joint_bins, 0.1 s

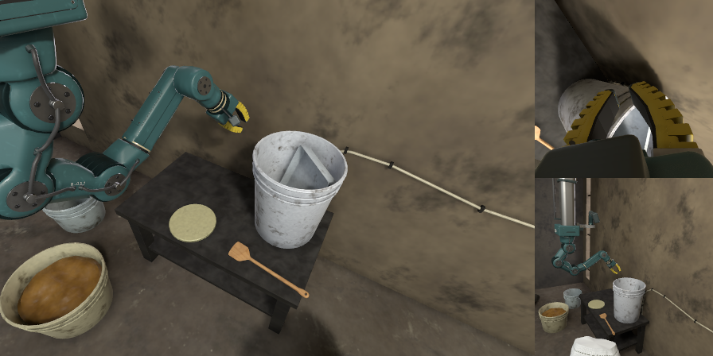R joints 4 -36 80 80 -10 -83 -83, 441 -127 369, 64 -21 -74, 72 -14 67, 18. Torso joints 22. Base. Camera -199 -479 829, 68 26 -69, 44 -89 10

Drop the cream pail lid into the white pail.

121 127 124 125 127 128 130 36 128 128 128 128
